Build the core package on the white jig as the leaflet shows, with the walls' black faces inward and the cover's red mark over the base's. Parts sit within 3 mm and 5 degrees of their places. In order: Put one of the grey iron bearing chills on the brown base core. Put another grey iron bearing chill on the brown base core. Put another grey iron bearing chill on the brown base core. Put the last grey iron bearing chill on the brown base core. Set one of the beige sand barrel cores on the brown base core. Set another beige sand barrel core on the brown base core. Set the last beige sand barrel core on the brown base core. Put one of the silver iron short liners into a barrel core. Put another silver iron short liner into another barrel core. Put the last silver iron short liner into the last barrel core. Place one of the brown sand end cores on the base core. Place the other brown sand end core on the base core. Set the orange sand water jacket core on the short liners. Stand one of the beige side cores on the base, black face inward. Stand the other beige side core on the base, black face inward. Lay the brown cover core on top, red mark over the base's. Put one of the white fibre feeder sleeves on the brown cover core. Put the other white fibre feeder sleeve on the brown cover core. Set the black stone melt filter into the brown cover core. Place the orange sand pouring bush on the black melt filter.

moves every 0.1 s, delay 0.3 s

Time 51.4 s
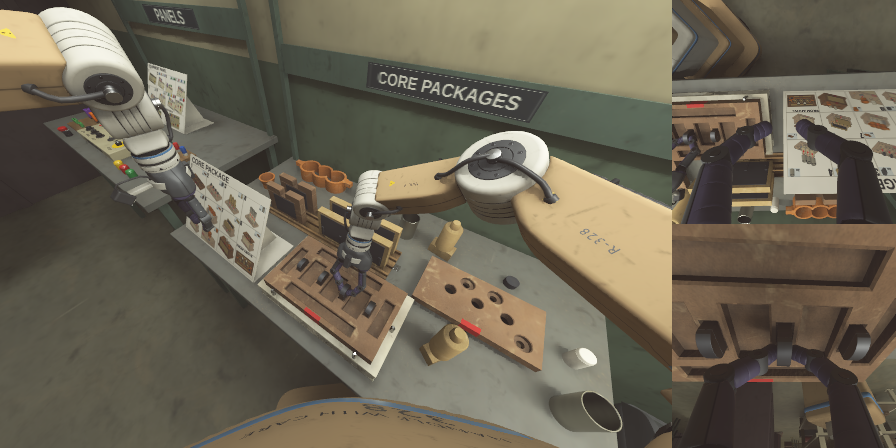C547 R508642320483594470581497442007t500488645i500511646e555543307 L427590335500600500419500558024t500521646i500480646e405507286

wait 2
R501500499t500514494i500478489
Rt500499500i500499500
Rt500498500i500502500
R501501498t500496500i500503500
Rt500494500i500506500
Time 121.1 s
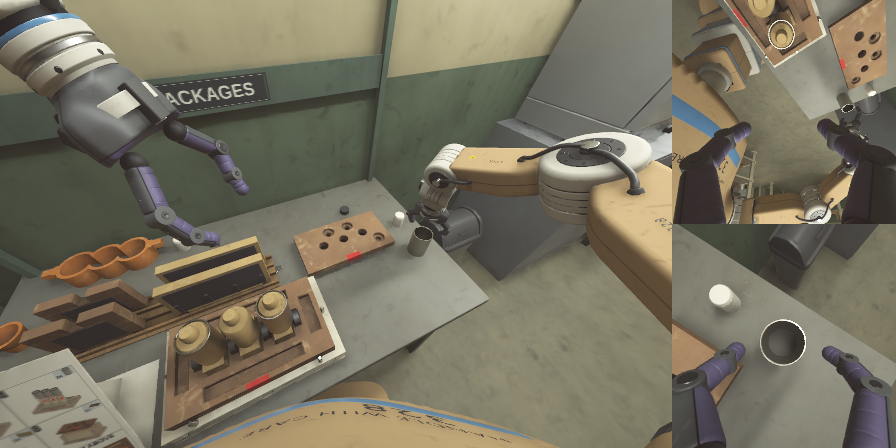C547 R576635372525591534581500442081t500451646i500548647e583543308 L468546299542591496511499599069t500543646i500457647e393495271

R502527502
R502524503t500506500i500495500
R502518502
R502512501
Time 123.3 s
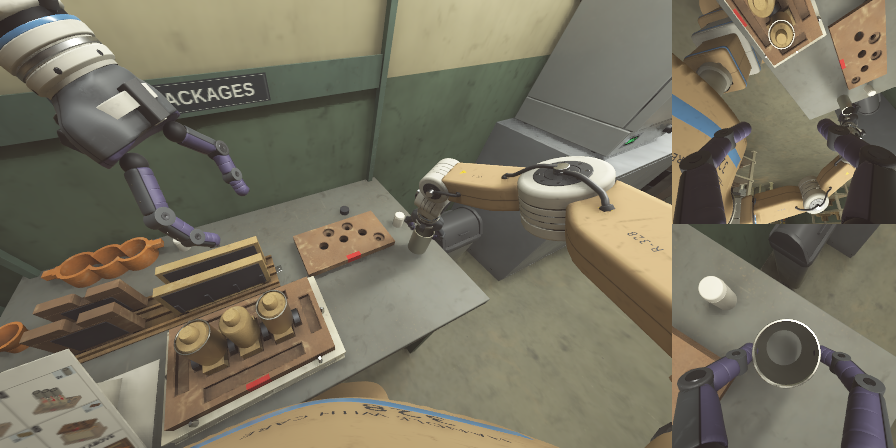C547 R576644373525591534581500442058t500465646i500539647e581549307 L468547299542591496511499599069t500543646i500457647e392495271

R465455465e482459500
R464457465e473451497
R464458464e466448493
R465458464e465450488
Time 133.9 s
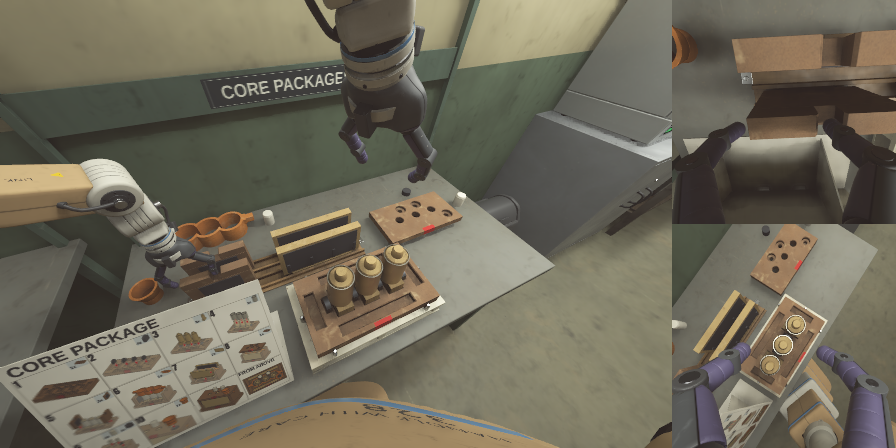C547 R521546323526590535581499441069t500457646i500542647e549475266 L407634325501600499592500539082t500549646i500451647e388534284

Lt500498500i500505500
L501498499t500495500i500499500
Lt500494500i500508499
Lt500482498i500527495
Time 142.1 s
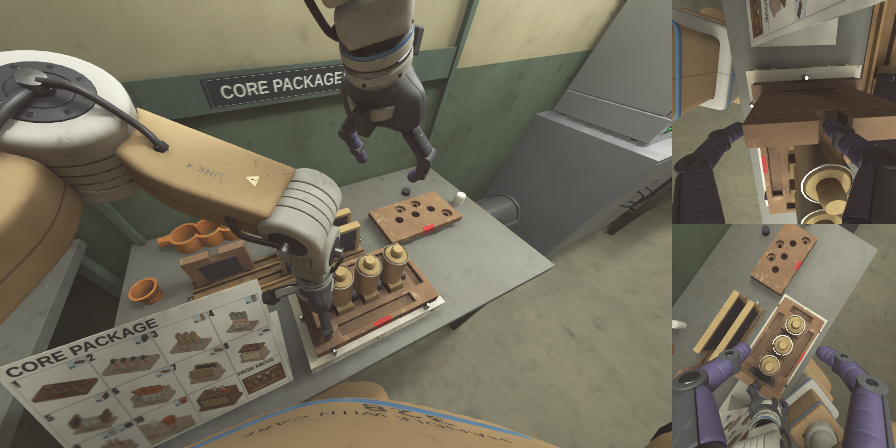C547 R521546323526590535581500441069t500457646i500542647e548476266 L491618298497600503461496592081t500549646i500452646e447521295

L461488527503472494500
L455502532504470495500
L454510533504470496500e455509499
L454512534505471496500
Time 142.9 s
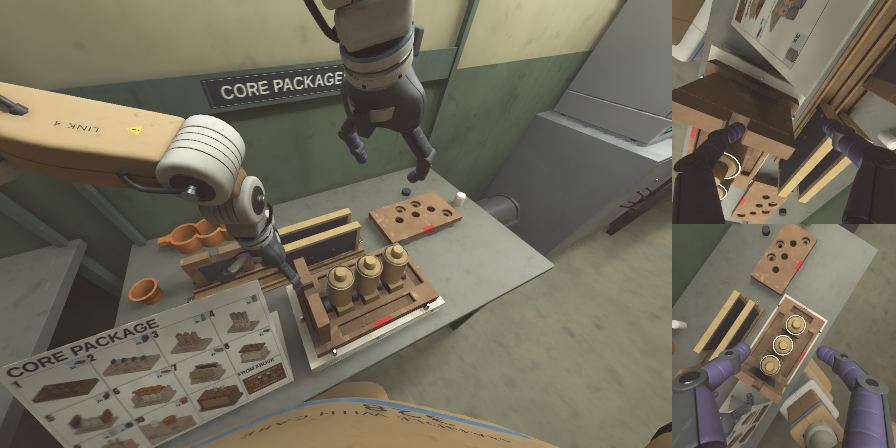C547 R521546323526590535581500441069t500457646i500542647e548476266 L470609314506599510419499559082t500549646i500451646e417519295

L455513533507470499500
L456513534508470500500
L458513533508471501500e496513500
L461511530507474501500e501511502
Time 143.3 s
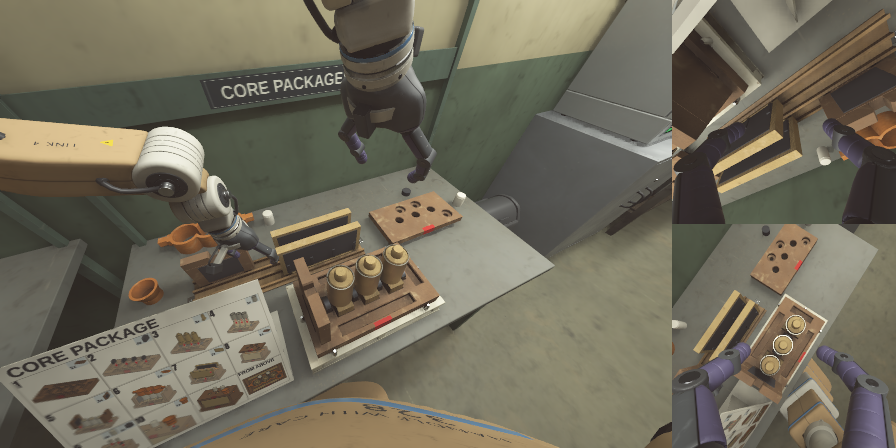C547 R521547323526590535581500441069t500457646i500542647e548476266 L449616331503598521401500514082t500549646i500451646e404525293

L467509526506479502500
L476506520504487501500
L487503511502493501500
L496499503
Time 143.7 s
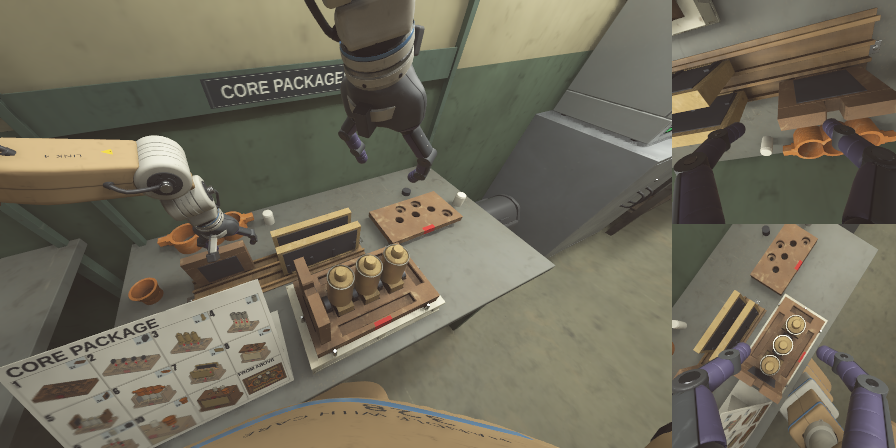C547 R521546323526590535581500441069t500457646i500542647e549475266 L430622345492595530404500472082t500549646i500451646e401531292

hold
hold
hold
hold
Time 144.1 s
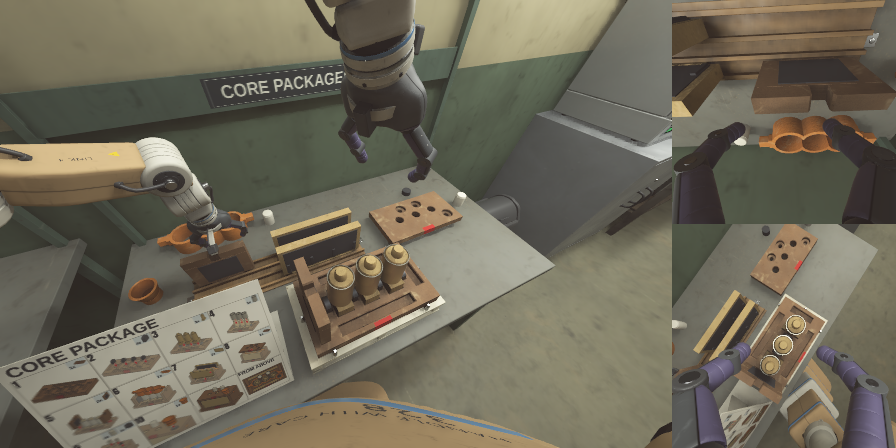C547 R521546323526590535581499441069t500457646i500542647e549475266 L423624351487594531408500460082t500549646i500451646e401533292

L503499498
hold
L502498499
hold
hold
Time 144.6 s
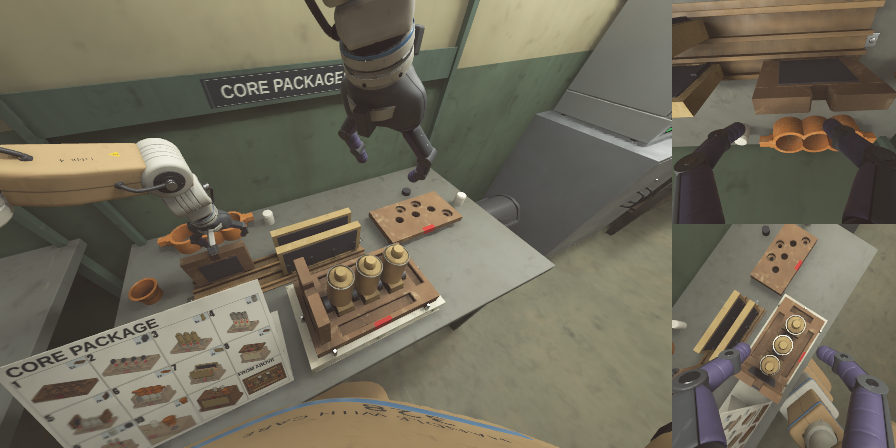C547 R521546323526590535581499441069t500457646i500542647e548475266 L423624351487594531408500460082t500549646i500451646e402533292

L500508499
L500518499
L500522500
L500519500
L501514499
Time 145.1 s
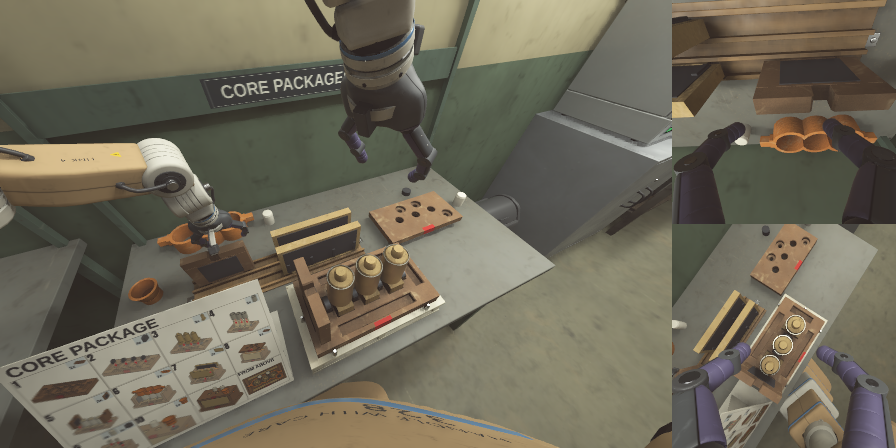C547 R521546323526590535581499441069t500457646i500542647e548475266 L423624351487594531408500460082t500549646i500451646e402534293

L501510498t500495500i500506500
L501505499
hold
Li500501500
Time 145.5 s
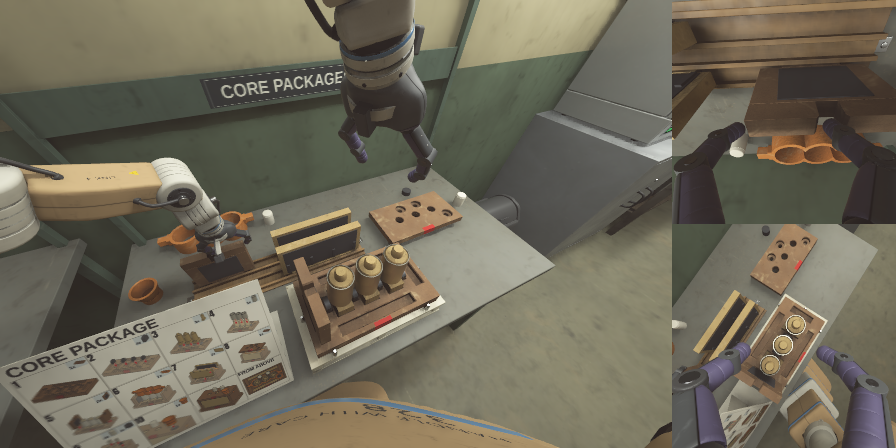C547 R521546323526590535581499441069t500457646i500542647e548475266 L423634351487594531408500460082t500549646i500451646e403540293

Lt500498500
Lt500495500
hold
Lt500495500i500510500
Lt500483498i500529496
Lt500472494i500545489
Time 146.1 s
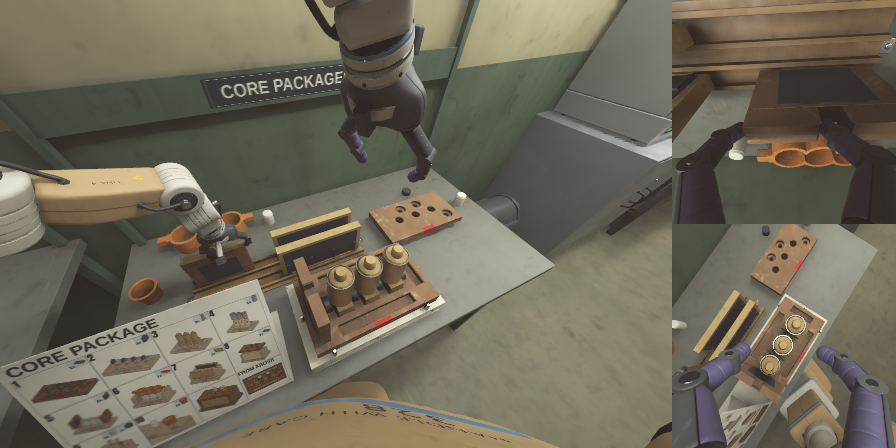C547 R521546323526590535581499441069t500457646i500542647e548475266 L423636351487594531408500460072t500543646i500455646e403541293

Lt500468492i500548485
Lt500466491i500548484
hold
hold
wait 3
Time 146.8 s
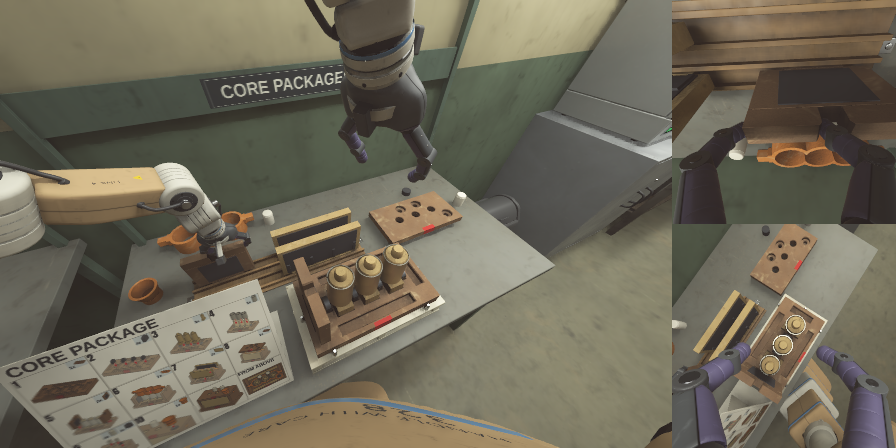C547 R521546323526590535581499441069t500457646i500542647e548475266 L423636351487594531408500460067t500541646i500457646e403541293

L501497498
L501494498
L501487499
L501479499
L501467499
L502459499e502474500
L502449499
L502446498
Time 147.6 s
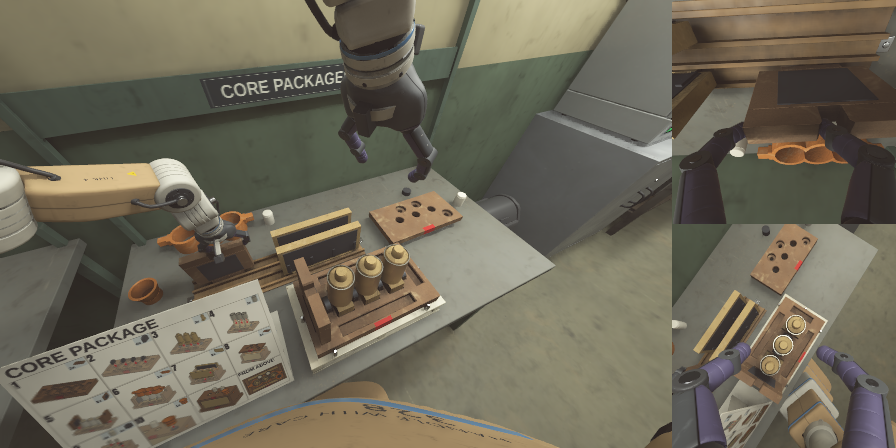C547 R521546323526590534581499441069t500457646i500542647e549475265 L423633351488594532408501460067t500541646i500457646e402539292

L501446498
L501449498
L501453499
L502460499e510476498
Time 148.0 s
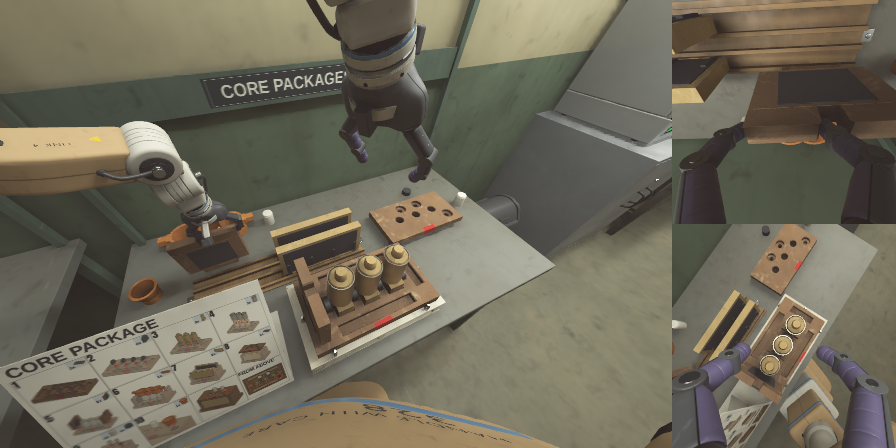C547 R521546323526590535581499441069t500457646i500542647e549475265 L423615351488594532408502460067t500541646i500457646e400527291

L502472499e511480499
L502481498e510486500
Le508492501
L501494498
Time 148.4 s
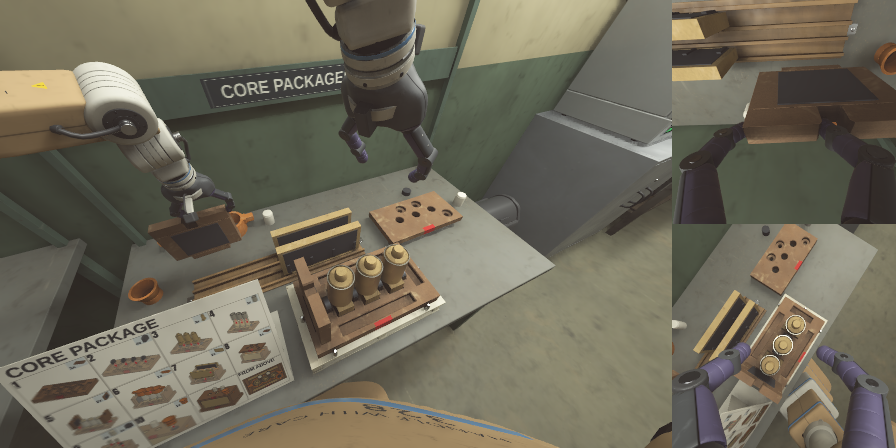C547 R521546323526590535581499441069t500457646i500542647e549475266 L423599351488594532408502460067t500541646i500458646e400517288

hold
L501496498500500502500
L501496498499500503500
hold
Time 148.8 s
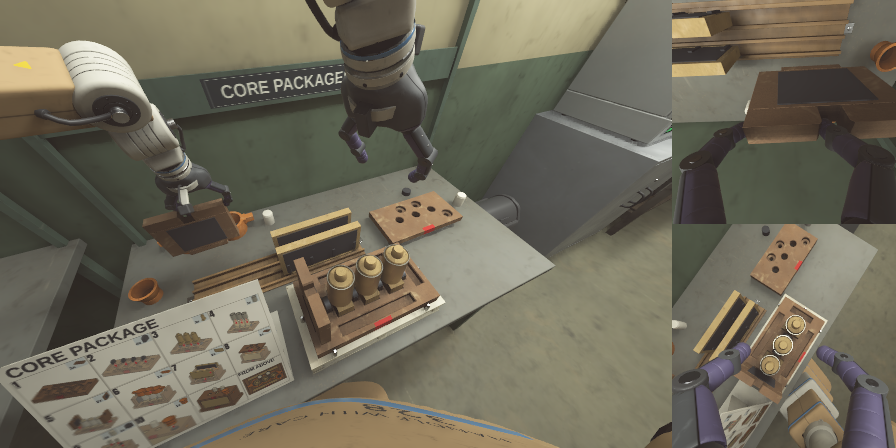C547 R521546323526590535581499441069t500457646i500542647e549475266 L423594351488594532408502460067t500541646i500458646e401513287

L502495498
hold
B500501494
B500501483
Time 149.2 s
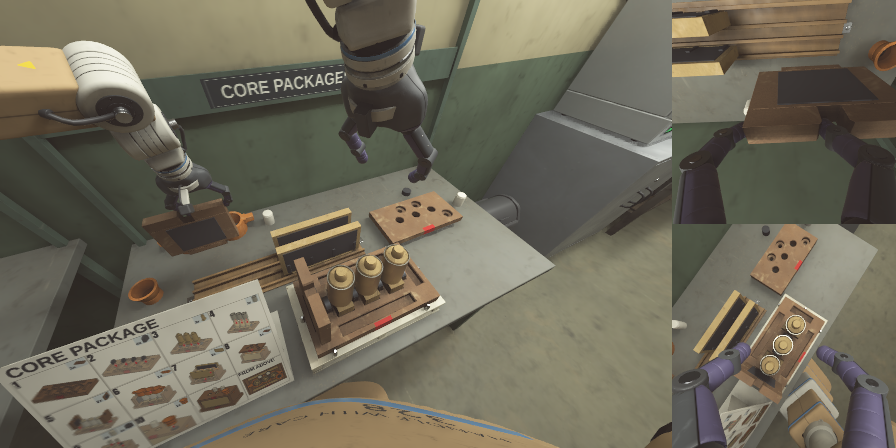C547 R521546323526590535581499441069t500457646i500542647e549475266 L423594351487594531408500460067t500541646i500457646e402513288

B500500470
B500500459
B500501447
B499501438
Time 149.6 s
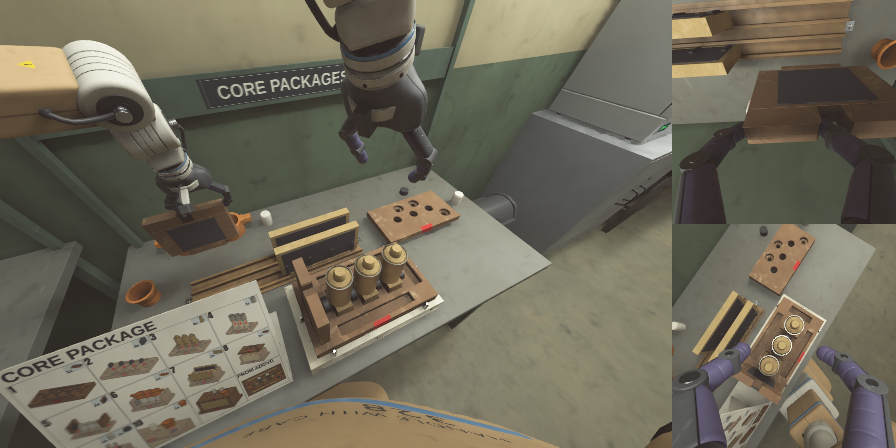C547 R521546323526590535581499441069t500457646i500542647e549475266 L423594351487594531408500460067t500541646i500458646e402513288

B499501430
B500501425
B500501420
B500500420
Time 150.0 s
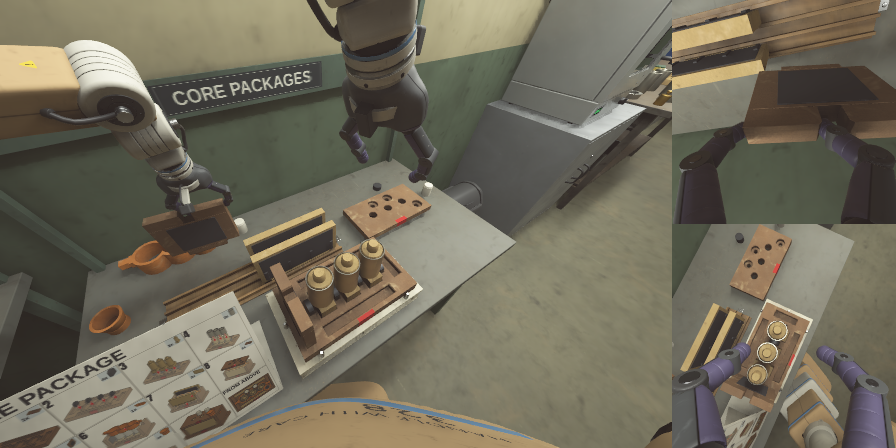C547 R521546323526590534581499441069t500457646i500542647e549475265 L423594351487594531408500460067t500541646i500457646e402513287

B500500421
B500501424
B499501427
B499501436
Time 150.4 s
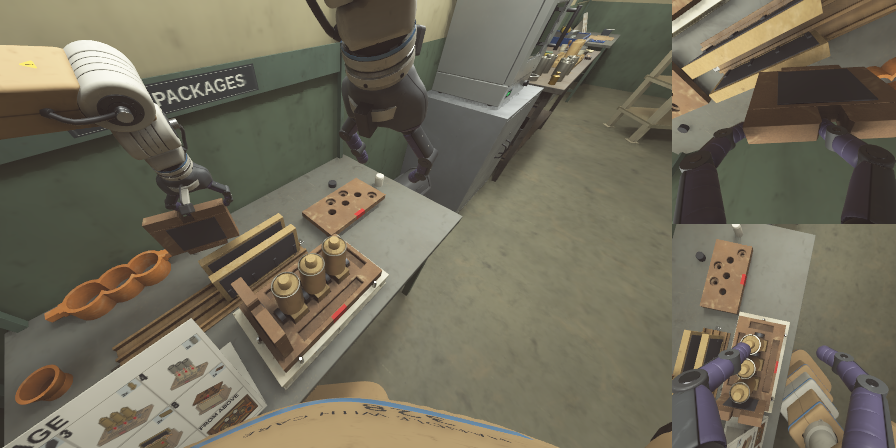C547 R521546323526590535581499441069t500457646i500542647e549475266 L423594351487594531408500460067t500541646i500457646e402513288

B500501444
L501496498 B500501453
B500500465
B500500479
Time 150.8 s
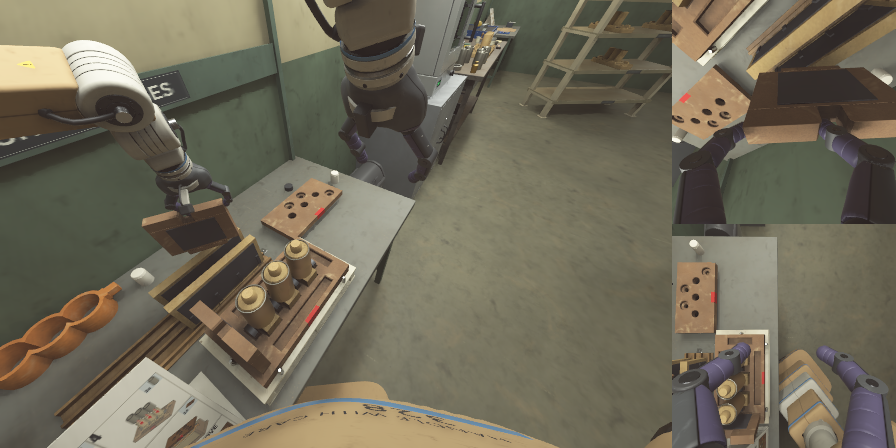C547 R521546323526590535581500441069t500457646i500542647e549475265 L423593351487594531408500460067t500541646i500457646e402513287

B500500491
hold
hold
hold
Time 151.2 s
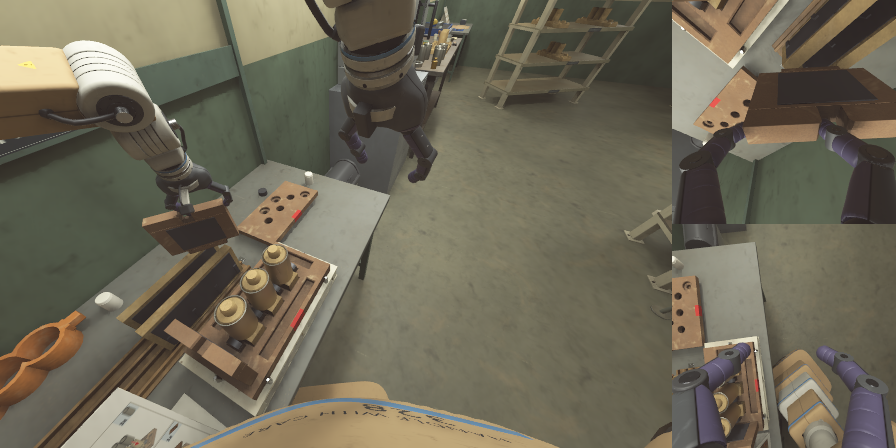C547 R521546323526590535581500441069t500457646i500542647e549475265 L423594351487594531408500460067t500541646i500457646e402513287

hold
L506496500499502502500
L510497503500504502500
L519498507500507501500
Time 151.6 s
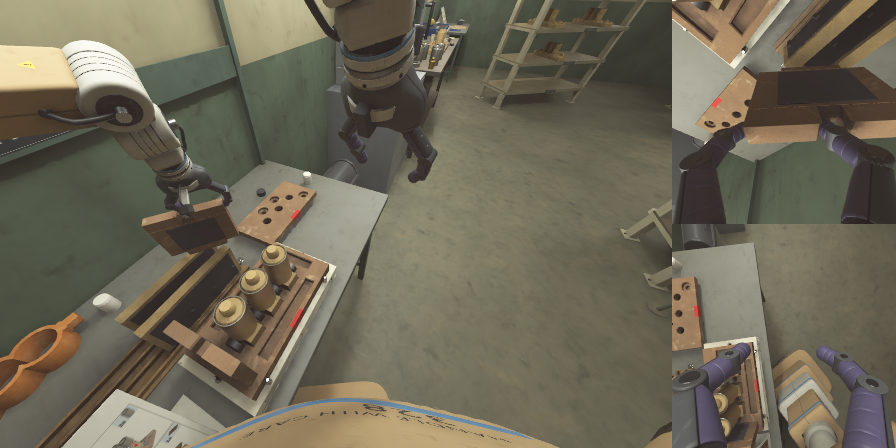C547 R521546323526590535581499441069t500457646i500542647e549475266 L423594351487594531408500460067t500541646i500457646e402513288

L528499512500510501500
L538501516500514501500
L543501517500516502500
L547502513500518502500
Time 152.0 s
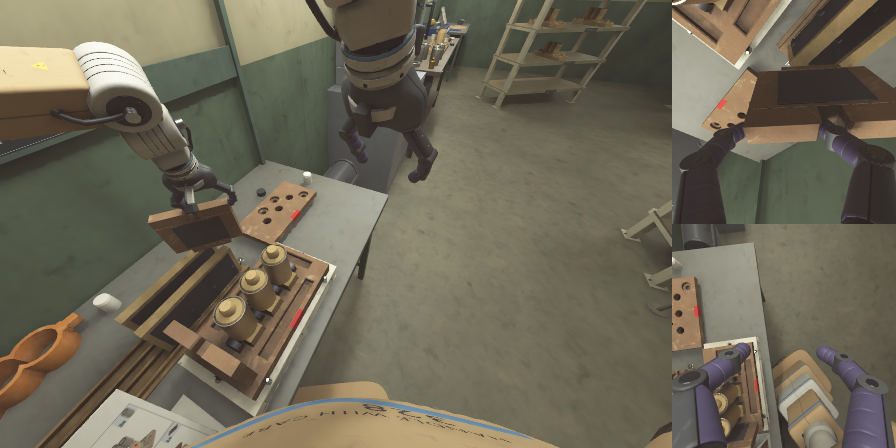C547 R521546323526590535581499441069t500457646i500542647e549475266 L425594353488594532407500464067t500541646i500457646e404514289

L549503508500518501500
L549503500500518501500
L548503491500518501500e522503503
L545503481501518501500e514499501
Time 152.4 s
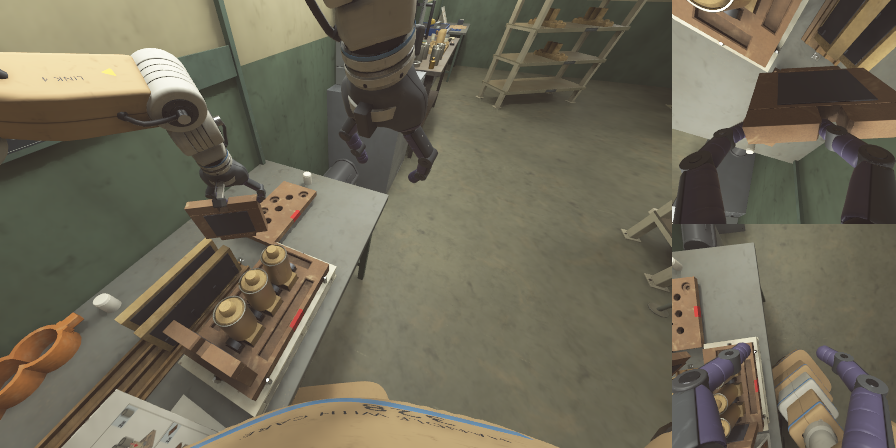C547 R521546323526590535581499441069t500457646i500542647e549475265 L441596360494594533401500484067t500541646i500457646e417516294

L543505474501518501500e509499500
L538508470500517502500e507501500
L533511469500516502500e506504501
L526513473500514501500e506506502
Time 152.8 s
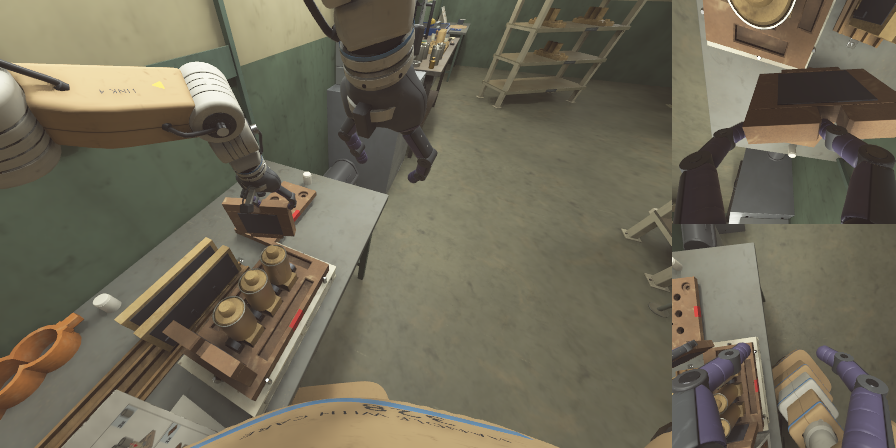C547 R521546323526590535581499441069t500457646i500542647e548475265 L464600358505594534401500514067t500541646i500457646e425518295

L520514478500511501500e505507502
L513511485500507501500e505507502
L507506491500504501500e504504501
L502501495e503500500
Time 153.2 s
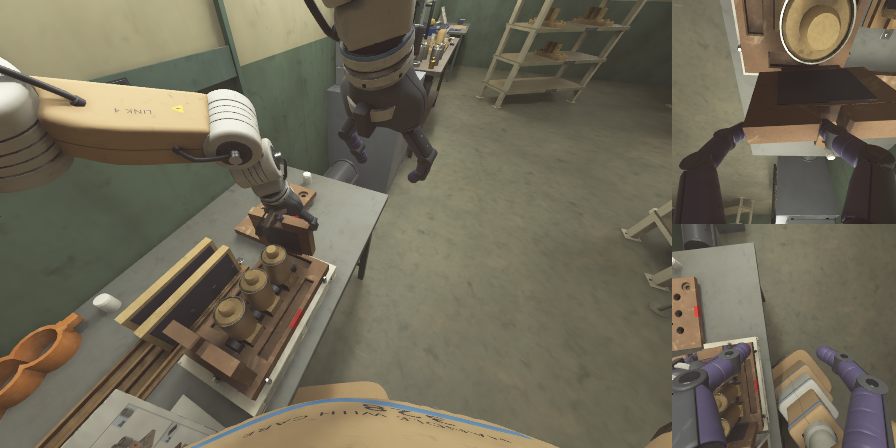C547 R521546323526590535581500441069t500457646i500542647e548475265 L478605346513594532407500536067t500541646i500457646e426520296

Le503499500
hold
L501495499501500502500
hold
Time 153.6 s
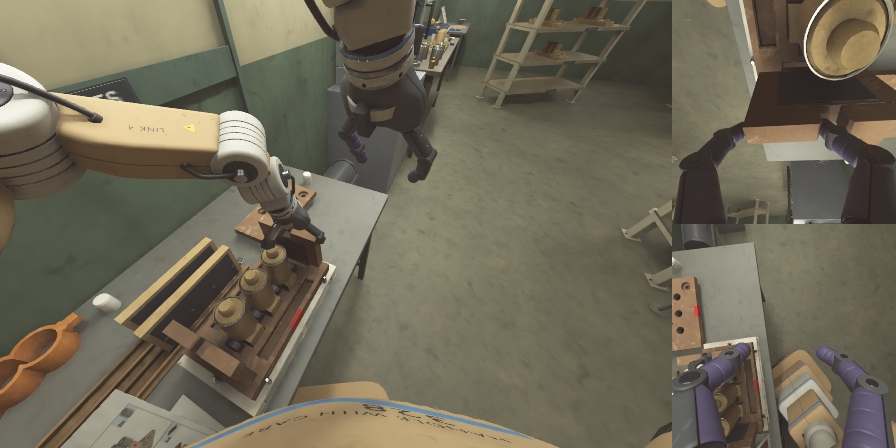C547 R521546323526590534581499441069t500457646i500542647e548475265 L481610342515594530410501543067t500541646i500457646e427522297

hold
L500498498
L500500499501500502500
L500503500500500503500
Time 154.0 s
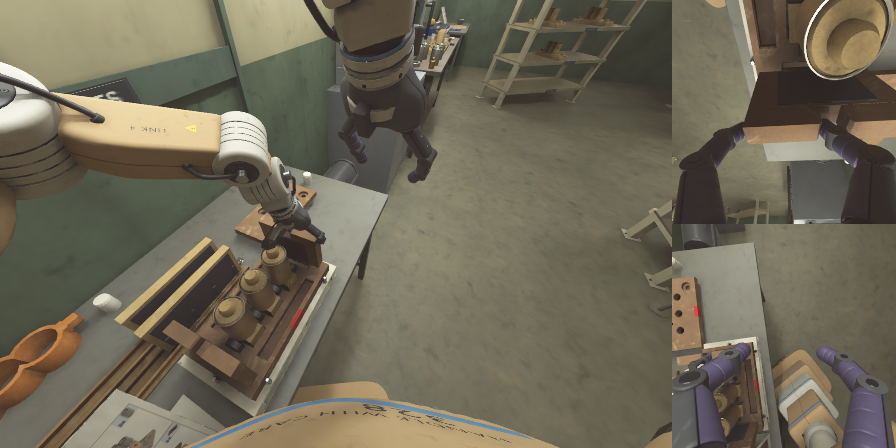C547 R521546323526590535581500441069t500457646i500542647e548475266 L481610342515594530410500543067t500541646i500457646e428522297

L501505500500501503500
L501507500500501503500
L500507500
L500505499
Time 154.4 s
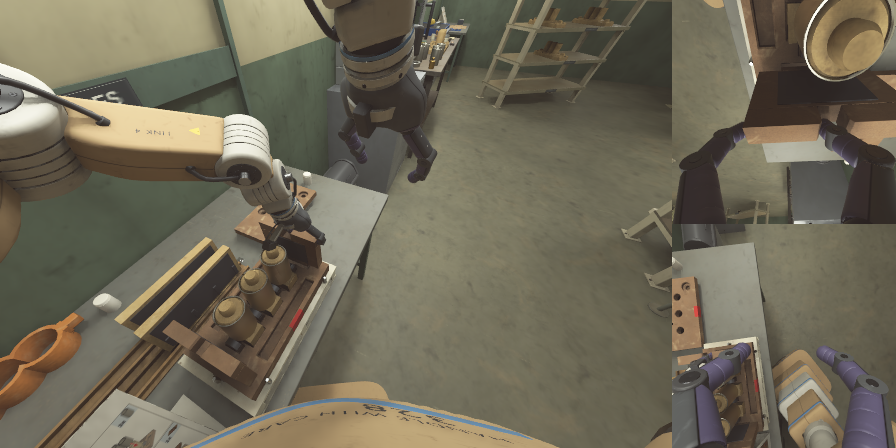C547 R521546323526590535581500441069t500457646i500542647e548475266 L481612343514594530410499543067t500541646i500457646e429523297

L500504498
L500501498
L500499498
L500497499
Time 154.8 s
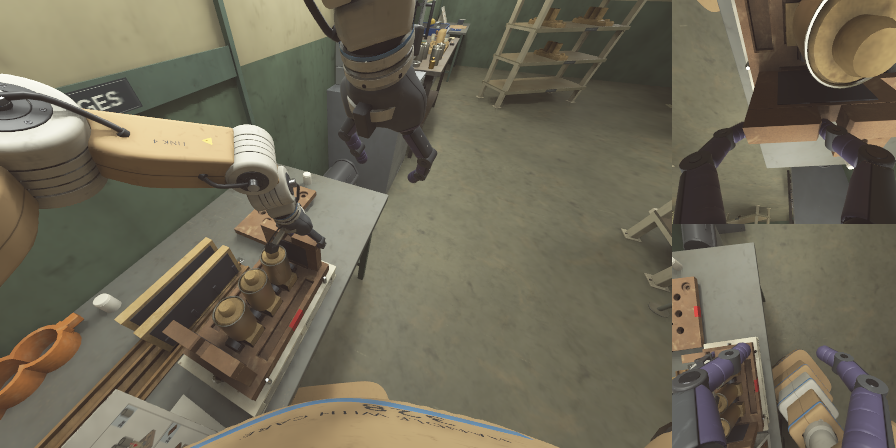C547 R521546323526590535581500441069t500457646i500542647e548475265 L481616343513595529410498544067t500541646i500457646e430526298

hold
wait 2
L500500499500500501500t500483497i500526496
Lt500501500i500500501
L500500498t500502500i500498500
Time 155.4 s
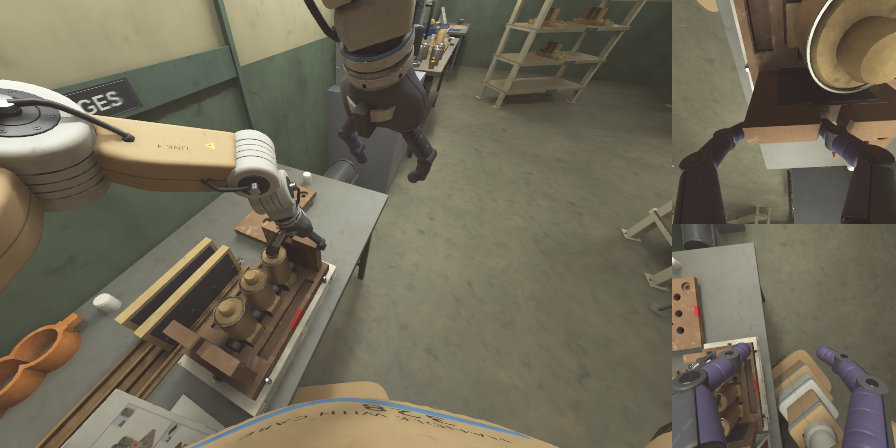C547 R521546323526590535581500441069t500457646i500542647e548475266 L481618343513595529410499544067t500541646i500457646e430527298

L500500498500500501500t500504500i500496500
Lt500506500i500495500
Lt500506500
Lt500503500i500499500
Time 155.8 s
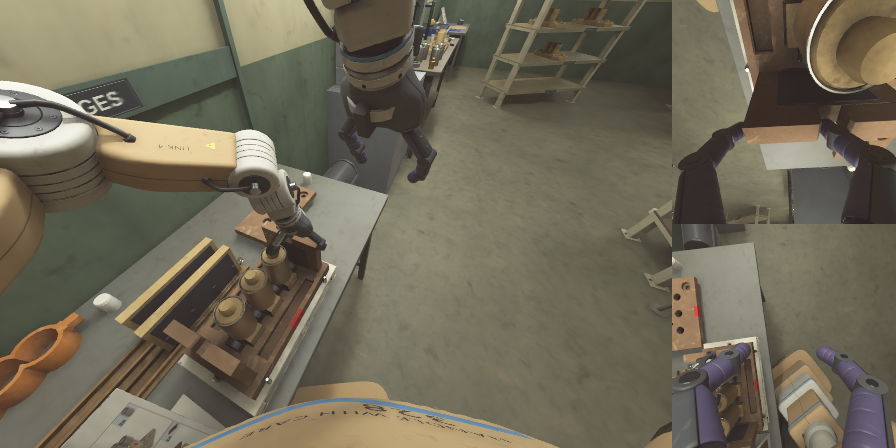C547 R521546323526590535581500441069t500457646i500542647e548476266 L481618344513595529410499544072t500543646i500455647e430527298

hold
hold
L501496499
L501483499500500499500e499489498
L498469499501500499500t500505500i500494500e494480496
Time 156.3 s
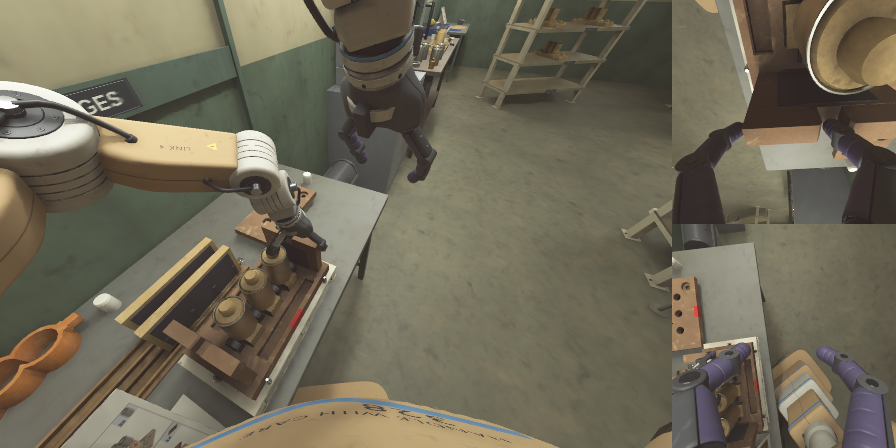C547 R521546323526590535581500441069t500457646i500542647e548476266 L481618344512595529410498544081t500549646i500452647e431527298

L481465501501498499500t500515500i500484500e481477494
L463472504501496499500
L449487507501495499500t500511500
L440499508501495499500t500505500
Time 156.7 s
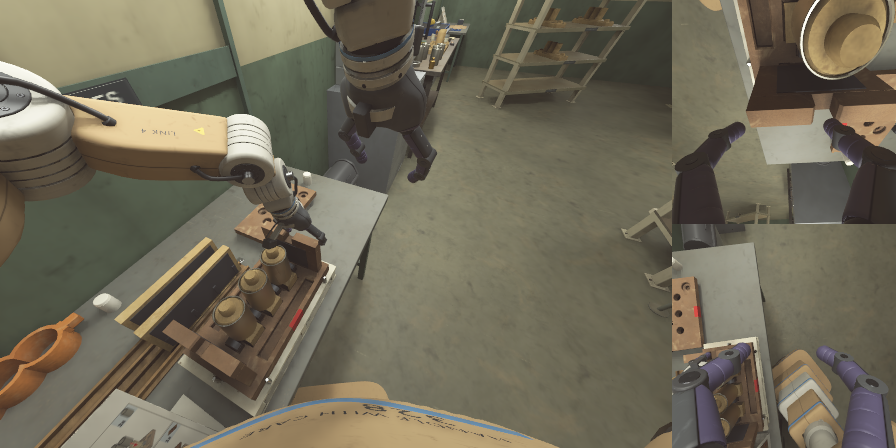C547 R521546323526590535581500441069t500457646i500542647e548476266 L480610344513594530410499544086t500552646i500449647e429523297

L438507507501495500500
L440509504502494500500t500499500e459507487
L440510501502494500500t500499500e460506484
L439510498502494500500e460507481
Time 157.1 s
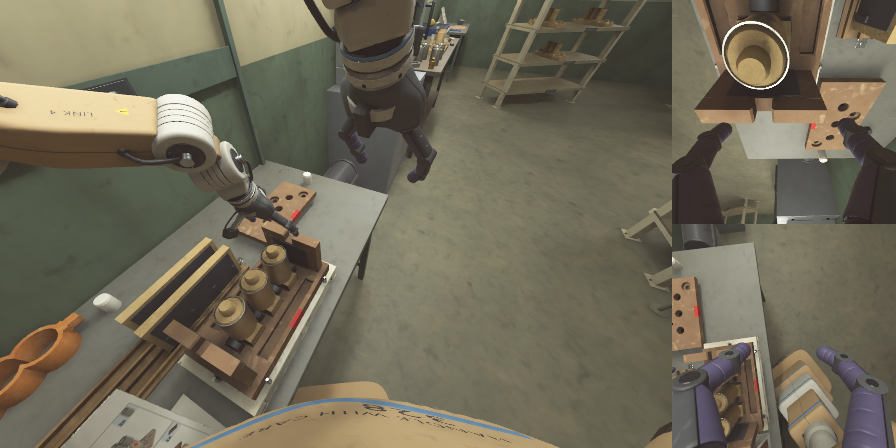C547 R521546323526590535581500441069t500457646i500542647e548476266 L458606347513594532407500537113t500566646i500436647e413518294

L439510493502495500500e460509478
L441510489501495500500e459515474
L442509484501495500500
L441510480502494500500
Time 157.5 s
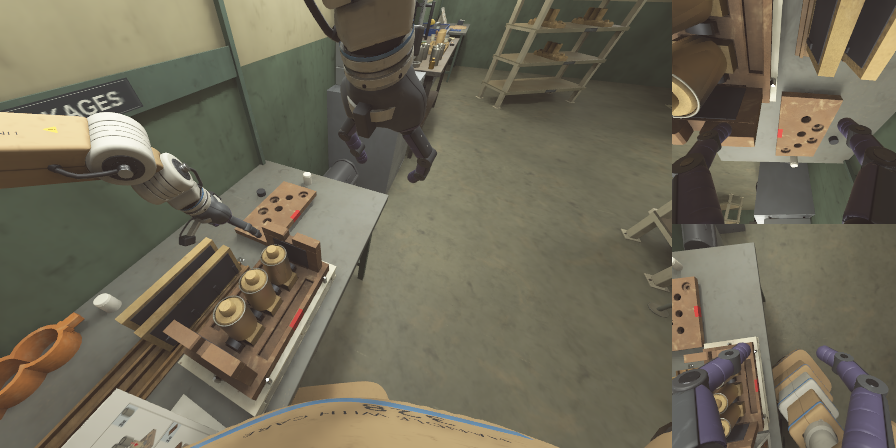C547 R521546323526590535581500441069t500457646i500542647e548475266 L436610348510593535405499530112t500565646i500436647e395521287

L446509476502494500500
L446509471501494500500e467518459
L449508468502495500500e470517455
L448509466502495500500
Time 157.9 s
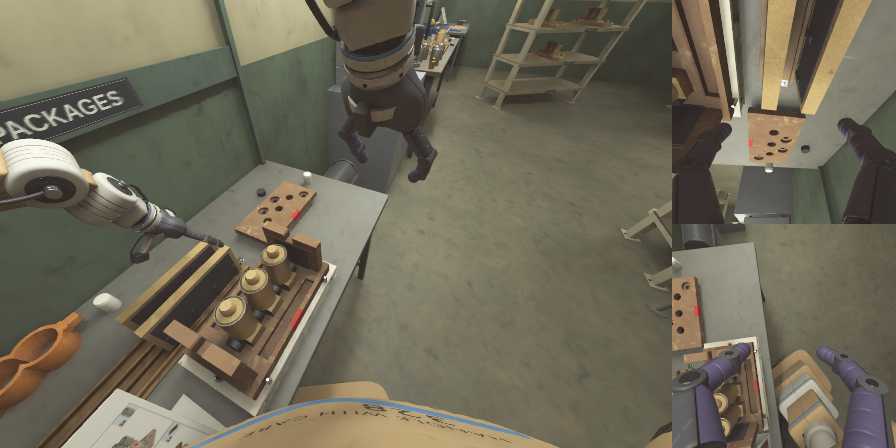C547 R521546323526590535581500441069t500457646i500542647e549475266 L411615343508592538403499523112t500565646i500436647e378527274

L451508467502495500500
L453508468501494500500
L461506473
L470504479500497500500
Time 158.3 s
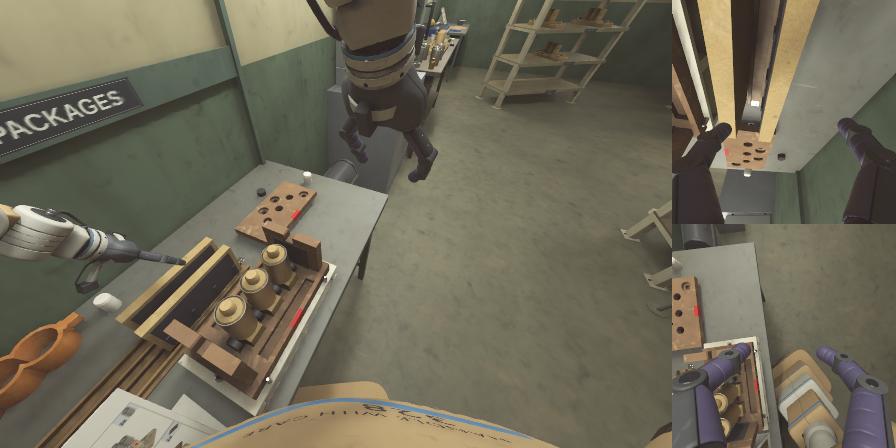C547 R521546323526590535581499441069t500457646i500542647e549475266 L385620329506591542401500514112t500565646i500436647e365533255

L484501488
L496499495
L501498499500500501500
hold
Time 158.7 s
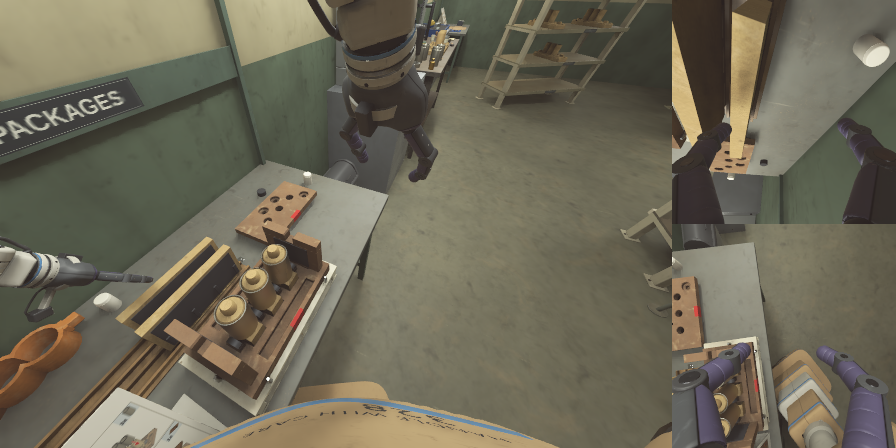C547 R521546323526590535581499441069t500457646i500542647e549476267 L370623319504590542400500509112t500565646i500436647e360537240

hold
hold
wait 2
L502498500
hold
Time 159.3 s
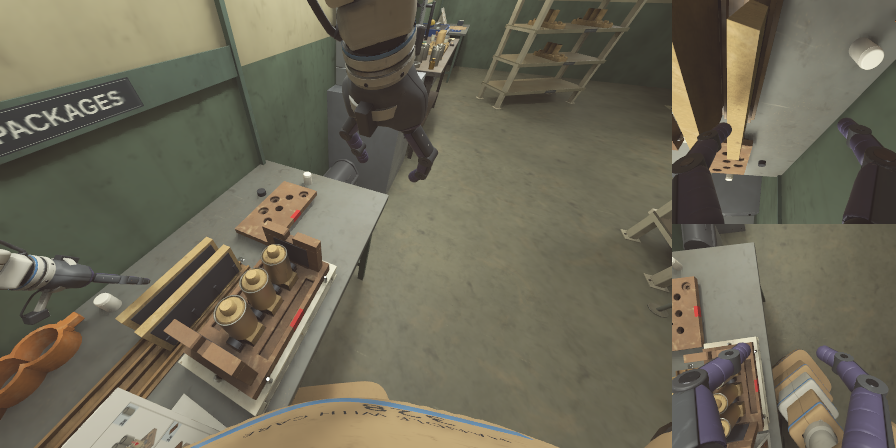C547 R521546323526590535581499441069t500457646i500542647e549476266 L369623319503591542400499509112t500565646i500436647e360538239

hold
hold
L501498499 B497501500
B489506500
